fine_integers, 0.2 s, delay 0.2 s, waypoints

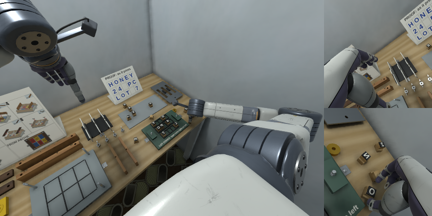R 351 -490 896, 0 0 -100, 43 -90 0, 22, tips 15 21 124, 15 72 126, 6 43 74, -10 40 66, -22 39 59. L 518 -47 1245, 0 0 -100, -100 0 0, 96, tips 15 12 123, 21 -106 124, 4 -106 125, -13 -107 122, -28 -104 102. Camera 110 -52 1490, 51 -44 -74, -65 -76 0
35101,-49000,89650,30625,6949,23,2172,1459,2097,12445,1509,7223,12579,610,4313,7423,-1002,4008,6614,-2159,3949,5922,51849,-4658,124491,-22219,22208,-38,9600,1503,1195,12310,2112,-10563,12425,399,-10617,12531,-1257,-10692,12153,-2816,-10435,10223

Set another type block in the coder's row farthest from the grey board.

35045,-48927,88197,30626,6930,30,1256,1459,2697,12445,1509,6523,12579,605,4330,7453,-1003,4011,6577,-2135,3951,5896,51837,-4649,124479,-22215,22211,-35,9600,1503,1195,12310,2112,-10563,12425,399,-10616,12531,-1257,-10692,12153,-2816,-10435,10223
